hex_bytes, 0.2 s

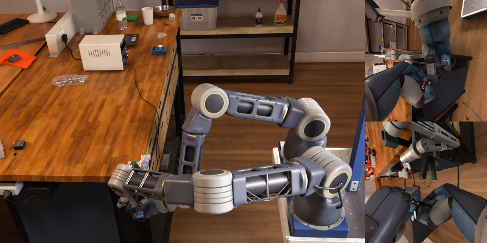R -254 1022 1000, -95 -14 -28, -25 86 44, 2, tips 15 26 90, 16 44 92, 5 38 52, -8 36 47. L -264 1015 1018, -48 88 0, -39 -21 -90, 0, tips 13 -27 90, 16 -42 92, 5 -38 53, -9 -36 46. Camera 2003, -3 56 83, 100 6 0

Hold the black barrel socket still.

80C7FF80B800800800FFF800800800800800800800800800800800800808800804800800800FFF800800800800800800800800800800800800
